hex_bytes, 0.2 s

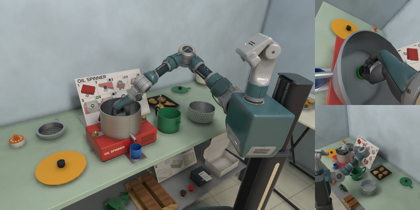R -152 580 915, 0 100 -3, -100 0 -9, 17, tips 16 30 124, 24 61 125, 7 63 125, -10 43 56, -22 42 51. Base. Camera 1488, 3 46 89, 100 -6 0

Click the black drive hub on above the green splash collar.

8047FC831800800800FB1800800800800800800800800800800800800800800800800800800
